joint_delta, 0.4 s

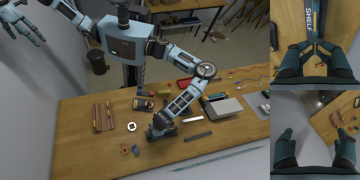R joints -15 143 45 74 139 -115 -66, 403 -291 524, 0 0 -100, 0 100 0, 112, tips 19 -66 131, 19 66 131, -19 66 131, -19 -66 131. L joints 107 70 -121 102 -86 74 64, 455 361 96, -1 -2 -100, 83 56 -2, 0, tips 18 9 130, 19 -8 130, -19 -8 131, -19 9 131. Torso joints 691. Base. Camera 679 316 860, -50 -19 -84, -37 93 1

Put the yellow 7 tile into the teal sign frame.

R500500500500500500500500 L485494494494495480500499t500490496i501518491m501521489r500479489 B500500500
